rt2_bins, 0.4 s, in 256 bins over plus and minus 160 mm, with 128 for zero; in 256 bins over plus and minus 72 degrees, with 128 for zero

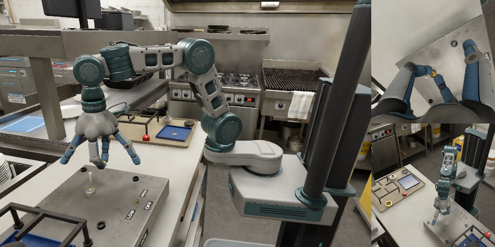R 567 231 1045, 0 -1 -100, -17 99 0, 11, tips 0 -15 156, 98 0 156, 0 16 157, -109 0 151. Base. Camera 268 750 1400, 10 -92 -39, -99 -12 2

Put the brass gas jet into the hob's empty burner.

0 136 170 123 128 128 135 255 128 128 128 128 128 128 128 128 128 128 128 128 128 128 128
